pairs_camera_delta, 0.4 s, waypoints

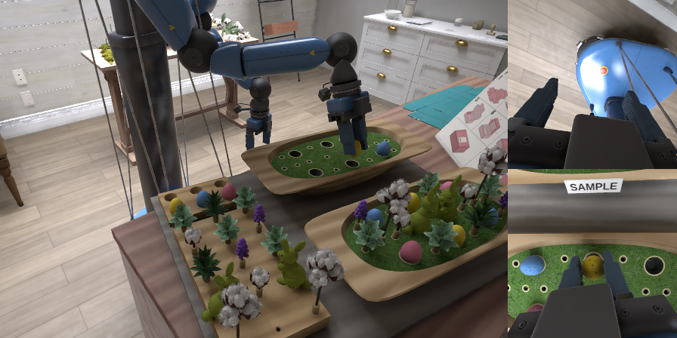R 240 -52 809, 23 95 23, -81 32 -50, 32. L 17 -87 1290, -2 82 57, -59 45 -68, 94. Base. Camera 1339, 2 -82 -57

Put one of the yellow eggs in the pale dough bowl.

R: position x=+2 y=+3 z=+3 rotation rx=+0.1 ry=+0.1 rz=-0.4 grip=-2 | L: position x=+0 y=+0 z=+0 | base forward=+0 left=+0 turn_left=+0.0
